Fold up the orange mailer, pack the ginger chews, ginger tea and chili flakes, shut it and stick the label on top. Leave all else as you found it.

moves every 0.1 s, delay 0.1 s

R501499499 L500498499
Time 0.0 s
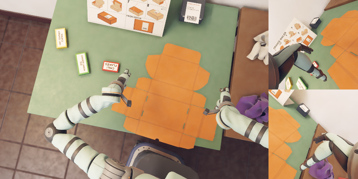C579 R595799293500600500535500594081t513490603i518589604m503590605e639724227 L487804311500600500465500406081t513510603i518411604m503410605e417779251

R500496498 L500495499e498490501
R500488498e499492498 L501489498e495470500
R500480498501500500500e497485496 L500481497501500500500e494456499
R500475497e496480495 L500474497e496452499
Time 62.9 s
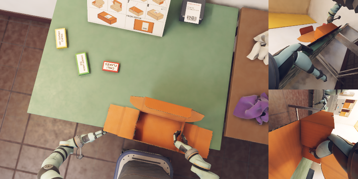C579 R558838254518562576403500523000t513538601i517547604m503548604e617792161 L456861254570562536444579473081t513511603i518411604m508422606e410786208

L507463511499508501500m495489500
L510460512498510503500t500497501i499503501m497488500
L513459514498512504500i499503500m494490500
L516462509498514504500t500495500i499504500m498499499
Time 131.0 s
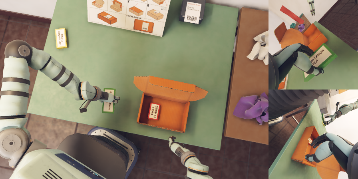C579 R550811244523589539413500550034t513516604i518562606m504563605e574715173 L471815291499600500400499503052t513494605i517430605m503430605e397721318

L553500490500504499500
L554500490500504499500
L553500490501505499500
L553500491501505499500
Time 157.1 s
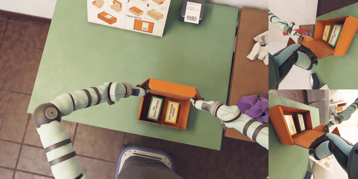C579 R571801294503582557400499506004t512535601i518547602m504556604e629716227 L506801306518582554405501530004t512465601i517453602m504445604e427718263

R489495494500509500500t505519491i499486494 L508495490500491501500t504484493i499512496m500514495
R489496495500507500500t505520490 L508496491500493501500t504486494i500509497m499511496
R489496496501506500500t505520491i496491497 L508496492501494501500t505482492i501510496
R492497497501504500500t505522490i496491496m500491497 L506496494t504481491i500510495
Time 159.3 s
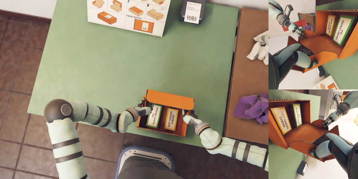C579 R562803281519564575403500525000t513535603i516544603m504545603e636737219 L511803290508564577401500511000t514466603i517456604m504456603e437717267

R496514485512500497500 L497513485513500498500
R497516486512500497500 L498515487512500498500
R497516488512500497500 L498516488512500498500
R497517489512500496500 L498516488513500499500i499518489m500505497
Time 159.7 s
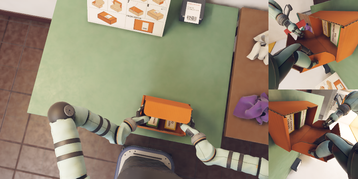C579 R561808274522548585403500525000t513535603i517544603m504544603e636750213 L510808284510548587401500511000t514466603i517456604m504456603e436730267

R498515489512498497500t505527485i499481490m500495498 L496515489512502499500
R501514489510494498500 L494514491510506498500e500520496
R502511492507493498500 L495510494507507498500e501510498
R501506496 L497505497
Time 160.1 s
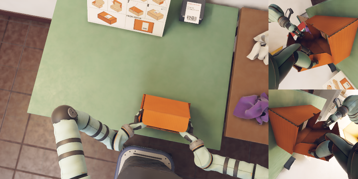C579 R561814270519532593402499520000t512535603i517544604m503545603e636760207 L508814280516532593401500517000t513466603i517456604m504456602e435742265

L499502499
Ri499480489 Lm500505499
hold
R500501499t503514494i500490495m500497499
R500501498t500501500i500500499m500499500
R499503493t500499500i500501500m500501500
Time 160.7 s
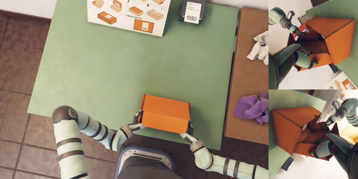C579 R561814270517530594402500518000t512534603i518544604m503545603e636761206 L508814280518531594402500518000t513465603i517456604m503455603e435743265

R497504484t500499500i499502500m500502500
R495506477t501499499i500502500m500503499
R494508472499500500500t501499499i500503500m500503500
R494509470498500500500t501494500i500507501m500506501e500509489
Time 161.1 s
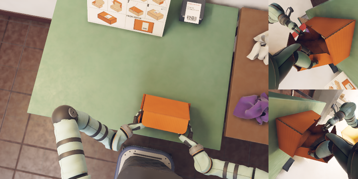C579 R560817264517531593402500518003t511531604i517546604m503547603e636763203 L508814280518531593402500518000t513465603i517456604m503455604e435743265

R494509470498500501500t501493501i500507501m500505502e499509489 Lt504475486i499519488
R503506475496503501500t500495501m500505502
R520501481492507502500
R528497488490509503500i500501500
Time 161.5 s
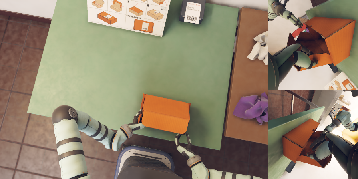C579 R559821252519535592402500520015t512525604i518553605m503553605e637767197 L508814280518531594402500518000t513465603i517456603m503455604e435743265

R528495495491508503500t500499500i500501500
R526494498493506502500
R525493500493506502500e511477495
R520490502492508504500t500494500i500506500m500506500e509479499
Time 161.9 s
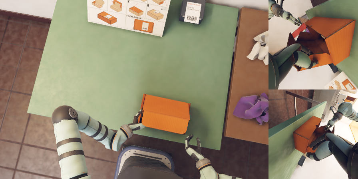C579 R572820249527548583405499531018t512524604i518554605m503554605e643759191 L508814280518531594402500518000t513465603i517456603m503455604e435743265

R512485505492510506500t500488500i500512500m500512500
R506483507492512506500t500484500i500516500m500516500
R504482508492513506500t500484500i500516500m500516500
R504481507492513506500
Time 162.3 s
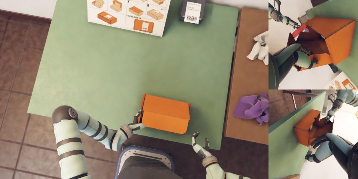C579 R578815251534560572411497545039t512514604i518565605m503565605e646751191 L508814280518531594402500518000t513465603i517456603m503455604e435743265

R504481507492513507500
R504482507492513507500
R504482507492513506500
R505482507491513506500
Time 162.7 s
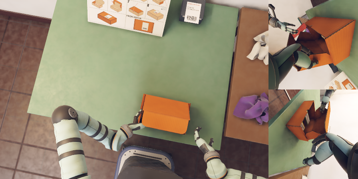C579 R580808254540573556422495562060t512503604i518575605m503575605e646747194 L508814280518531594402500518000t513465603i517456603m503455604e435743265

R505481508491513507500
R505481508492513507500
R505482507492514507500
R496482507493514507500e495490519
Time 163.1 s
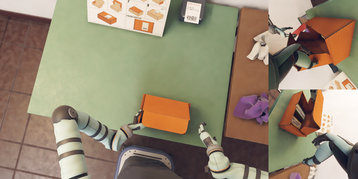C579 R583800257542583537436498577060t512503604i518576605m503575605e646742198 L508814280518531594402500518000t513465603i517456603m503455604e435743265

R480482508495514508500
R470482509496514509500
R467482508497514509500
R466482507498514509500 Lt504475487i499520488
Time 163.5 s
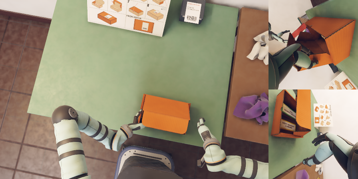C579 R576793260537591521454498589060t512503604i518576605m503575605e641742209 L508814280518531594402500518000t513465603i517456603m503455604e435743265

R466484507498515510500
R467490508497515510500
R466496509497514510500e469504532
R466500509497514509500
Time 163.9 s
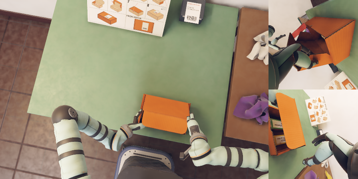C579 R561787263527596510475497597060t512503604i518576605m503575605e629745225 L508814280518531594402500518000t513466603i517456603m503455604e435743265

R466502508497514509500
R466505508498514510500
R467508508498515510500
R472515507498515510500
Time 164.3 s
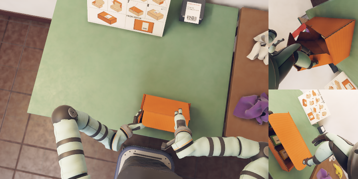C579 R545789266514599500497500600060t512503604i518576605m503575605e614748236 L508814280518531594402500518000t513466603i517456603m503455604e435743265

R478524507498514510500
R486523505498511508500
R495511501 L501500499500500501500
hold
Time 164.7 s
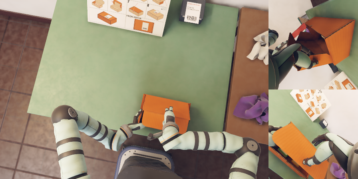C579 R534798270500600495518505598060t512503604i518576605m503575605e604755239 L508814280518531593402500518000t513466603i517456603m503455604e435743265

hold
hold
hold
hold
R502498500 Li499520487m500504498
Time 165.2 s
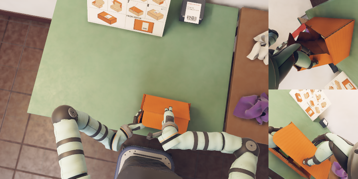C579 R534799269499600495518505598060t512503604i518576605m503576605e604755239 L508814280517531594402500518000t513466603i517456603m503455604e435743265

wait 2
R501499499
hold
Lt504480491i499516491m501503499
L500500498t501493498i500506498m500501500
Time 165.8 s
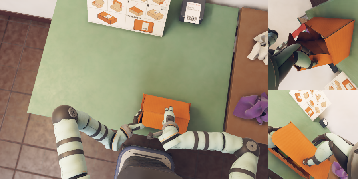C579 R534799270499600495518505598060t512503604i518576605m503576605e605755238 L508814280517531594402500518000t513466603i517456603m503455603e435743265

L499501496t500501500i500499500m500499500
L498503488500501500500i500499500
L496505480500502500500t500501500i500498500m500498500
L494506475499501500500t501501500i500498500m500497500
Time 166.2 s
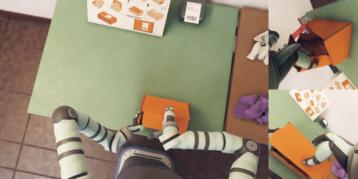C579 R535799270499600495518505598060t512503604i518576605m503576605e605755238 L508816277518531593402500519001t512468604i518455604m503454604e435744264

Rt501500500 L493508472498500500500t501505499i500494500m500494500
L494509472498500500500t501507500i500493501m500494501e490519490
L492509474497500501500m500495501
L482504484494495501500i500496501
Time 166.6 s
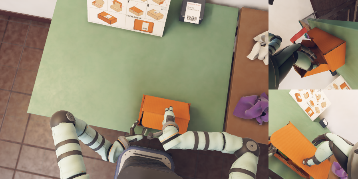C579 R534799270499600495518505598060t513503604i518576605m503576605e605755238 L505820265519534592402500520013t513473603i518449604m503448604e431752261

Rt500500501 L473498495491491502500i500498501
L472495504491492502500
L475494509492493501500
L477493510492494500500t499500501m501499501e477480492
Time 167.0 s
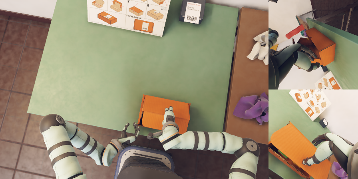C579 R534799270499600495518505598061t513503605i518576605m503576605e605755238 L493820264508545589400500509017t513476604i518446605m503446605e422750257

L480493513491495501500e478478492
L488493529488499503500e486466498
L497493546485504504500
Rt500500499 L503492554483506504500
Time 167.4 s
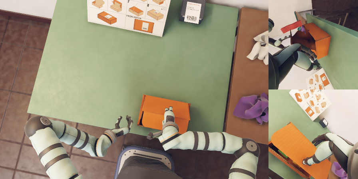C579 R534798270499600495518505598060t513503605i518576605m503576605e605755238 L486818274503559580400498506018t512476605i518446605m504445606e414739255

L507493555483506504500
L515498552483506504500e524479515
L524504546482506504500
L531509542482506504500
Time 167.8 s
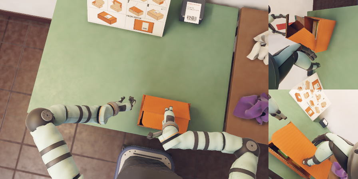C579 R534799270499600495518505598061t513503604i518576605m503576605e605755238 L490818297507578562401496516018t512476605i518446605m504445606e420724260

L536512537482506504500
L542513525482505505500
L547513511483505504500
L551512499483506504500
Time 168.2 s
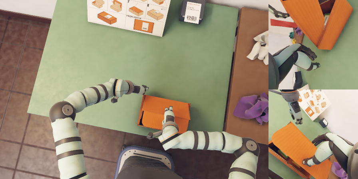C579 R534799270499600495518505598061t513503604i518576605m503576605e605755238 L507824311506592538403496526018t512476605i518446605m504445606e436734267

R501500498502500500500 L551512490483506504500
R500508497507501499500 L547510481483505504500
R500515496513502498500t500501501 L540509476485505504500
R500518497514501497500 L523504483491503502500
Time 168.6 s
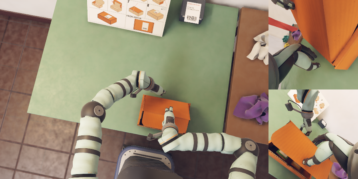C579 R535801270500600502519498598061t513503604i518576605m503576605e604757238 L528830306503599512406499535018t512476605i518446605m504445606e461744269

R499519498512500497500 L507500493
R499520499512500497500 L500499498500500500500
R499520500512500498500
R500518501510500498500t499500500i500498501 Li500499500
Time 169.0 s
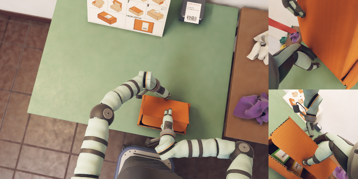C579 R535809270504598521520479596061t513502605i518576605m503576605e603764235 L532831303502600506407500537018t512476605i518446605m504445606e469747267

R501515501507500498500t500504500i500495500m500498500
R500509500504500499500t501507500i500494500m500497500
R500504499502500500500
hold
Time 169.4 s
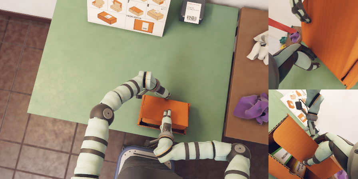C579 R535814271506595530519469593059t513503605i518574605m503575605e601768233 L532831303502600507407500537018t512476605i518445605m504445606e469747267

hold
Rt500504500
Rt500502500i500498500m500499500
Rt500501500
Rt501500500i500499500m501500500 Li501500500
hold
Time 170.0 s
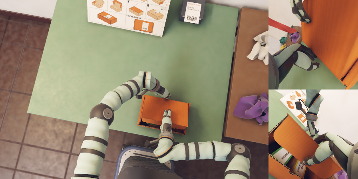C579 R535814271506595531519469593059t513503604i518574605m503575605e601768233 L532831303502600507407500537018t512476605i518445605m504445606e469747267

Rt501500500i500500501
hold
Rm499500500
hold
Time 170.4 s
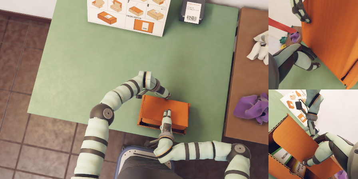C579 R535815271506595530519469593062t513501604i518575605m504575605e601768233 L532831303502600507407500537018t512476605i518446605m504445606e469747267

R500503498501499500500t501505501i500497500 Li500499500
R500509496503498499500t501506501i500496500m500499500
R500513494503498499500t501507501m500498500e499501499
R500513493t500508500i500495500
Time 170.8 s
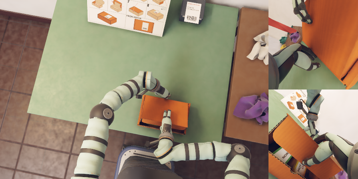C579 R535816270506594533517467593062t513501605i518575605m503576605e602769232 L532831303502600507407500537018t512476605i518445605m504445606e469747267

R499511494497500501500
R499508496492500502500t499505500 L500499498i499500501
R499505497490500502500
R499503498489500502500t499502500i500498500
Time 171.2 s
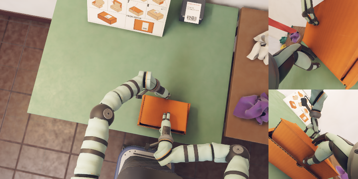C579 R534821268505595530517470594058t513504605i518574605m503575605e601769232 L532831303502600507407500537018t512476605i518445605m504445606e469747267

R499502498489500502500t500501500i500499500 Li500500499
R498501498489500502500t500501500m501499500e501490506
R499503499487500502500t500501500 L493490502501499499500
R499505499484500503500i500498500m501497500 L481476507504497499500i501500500
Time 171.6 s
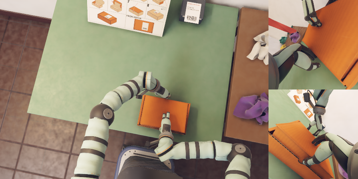C579 R534822267503599515518485597060t513503605i518574605m503577605e602767233 L532831303502600507407500537018t512476605i517446605m504445606e469747267

R499505500483500504500 L469471508505495498500
R500504500484500504500i500501500m500499501 L460475504505495498500
R500504501488500502500i500502500m500501501 L456479501505495498500e451479499
R500504500494500501500i500502500 L455481500505495498500e452482495
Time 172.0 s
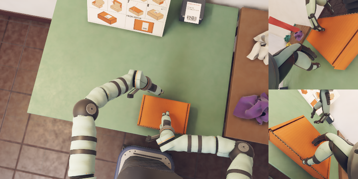C579 R534824267498600492518508598059t513503605i518574605m504574605e603763235 L520822306504599514405500531018t512476605i518446605m504445606e452736270

L455482500505495499500e456483492
Rm500502501 L456483501505495499500e459484489
R500506499i501503501m500502501 L466487502503496499500
Rm500503501 L484494501501498499500
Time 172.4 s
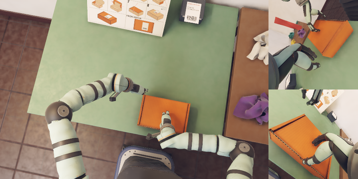C579 R534824267497599488518512598059t513503605i517574605m503574605e603763235 L500814305505597523403500523018t512476605i518446605m504445606e432727266

hold
Ri502504500
Rm501503501
Ri502505500m501504501 L500499500
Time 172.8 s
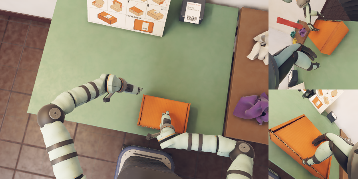C579 R534824267497599489518512598059t513503605i517574606m503574605e603763235 L496812306505597524402500521018t512476605i518446605m504445606e428726264

Ri502505499
Ri502506499 L499499501
Rm500505500
L500499501
Ri502506500
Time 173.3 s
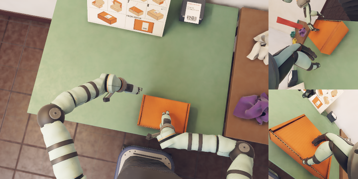C579 R534824267498599489518512598059t513503605i518575605m504575605e603763236 L496812306505597524402500521018t512476605i518446605m504445606e428727264

Rm500505501
R501502499i502506500m500505501 L500497500500499500500
R506486502500500500500m500505501e507488503 L497486500498494496500
R513468507504500500500t500503500i500499500m500499501 L493475499497488492500
R523462512510501499500t500508500i499488500m500489500 L492469498497486490500
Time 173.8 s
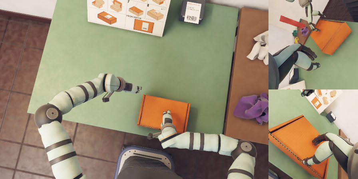C579 R535820268497599490518511598064t513503605i519580605m504579606e604761236 L495809306508597522401505514018t512476605i518446605m504445606e426725263

R532468514514502498500t500512500i499487500 L492467496496486489500
R537474517516502498500t500511500i499488500m500489499 L493467496496486489500
R539477519517502499500t500511500i499488500m500488499 L493468498496486490500
R540478521517502498500t500502500i500497500m500498500e528486484 L493469499496486490500
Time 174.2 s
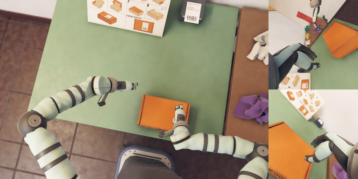C579 R549807276499599511521490597038t513515605i518565605m504566605e615753233 L492795305519596520402521492018t512476605i518446605m504445606e416720257

R540479521517502498500t501514497i500491498m500495499e526485483 L493469498496486490500
R539479521518502498500t500502500i500497500m500496500e524486482 L492470498496486489500
R539479520518502498500t500506498i500495499m500496499 L492469497496486489500
R538479520517502499500t501515495i500488497m500493498 L492469497496486490500
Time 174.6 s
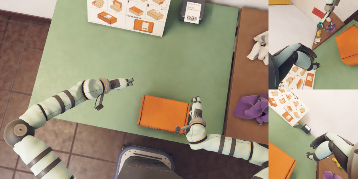C579 R568796289502592539523462589022t513523604i518557605m504559605e630745224 L488780305531593520413536467018t512476605i518446605m504445606e406714247

R539479520517502499500t499500500i500499500m499500500 L493471498496487490500
R539479520517502498500t500506499i500496500m500497500e515490484 L496482498497492494500
R539479521517502498500t499490503i500507502m500502501e512491486 L499493499499497498500
R539480521517503499500m500501501e510494487
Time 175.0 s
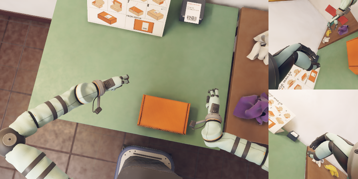C579 R583788298504581558524443578012t513530602i518552604m503556604e636742218 L486772304536591521421542455018t512476605i518446605m504445606e402711243

R538480521517503499500e507496490
R538480521517502498500e506498491
R539479520518502498500e504500493
R538479520518502499500e502502496
